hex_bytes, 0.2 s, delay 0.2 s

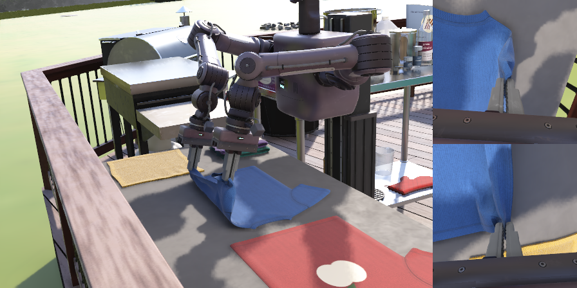R -112 521 1443, -26 96 -11, -88 -28 -38, 4. L -2 465 1196, -26 96 -11, -88 -28 -38, 3. Base. Camera 1375, -2 30 95, 100 7 0

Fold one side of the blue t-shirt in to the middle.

8037C98027977FB7FFFFD7FD70C81A788810804FFF800800800
